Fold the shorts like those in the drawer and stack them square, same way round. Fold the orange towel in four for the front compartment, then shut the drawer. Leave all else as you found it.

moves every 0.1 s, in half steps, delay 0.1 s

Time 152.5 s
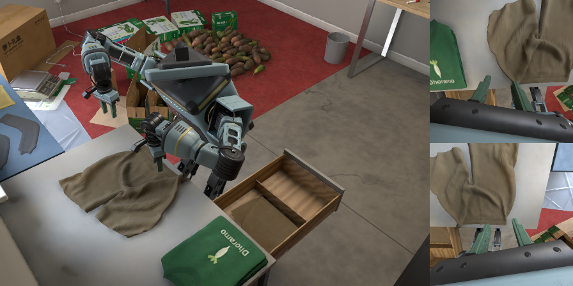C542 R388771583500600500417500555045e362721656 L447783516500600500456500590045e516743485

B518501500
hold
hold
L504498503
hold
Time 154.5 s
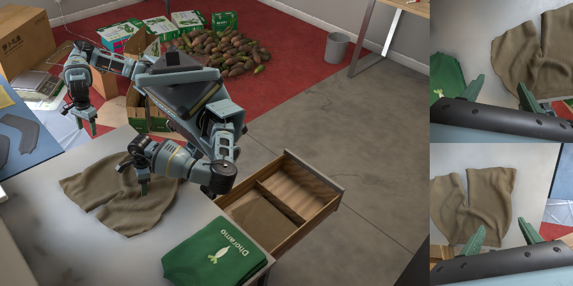C542 R364786571497600493414501550070e350731651 L435794497491600498466499594070e513751477

R432556481491494507500 L477542456496514510500
R432556481491494505500 L477542456496512510500
R434556481491494505500 L476540458496512510500
R436556482491494505500 L478540458498512510500e508512499
R440552482491494505500 L480536460498510510500e506514499
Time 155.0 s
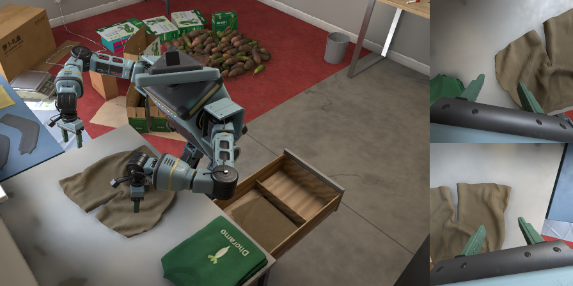C542 R346801567493599485411501545070e347741652 L429805485483598497478499598070e514757476

R446544485491496505500e492522499 L483530465497510508500e504516499
R455536489493496505500 L484528471497508506500e498514500
R463530490493496503500 L486522475499506506500
R471528491495498503500 L491520480499506506500
R477520492 L494514485
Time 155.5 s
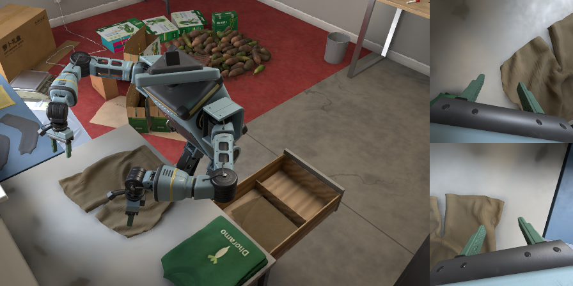C542 R333813563491597478409500541070e346747651 L425814476476597497487500599070e514760476

R488508496498500502500 L497506491500502502500
L498502498
hold
hold
R501504496500502500488 L498504502500498500488
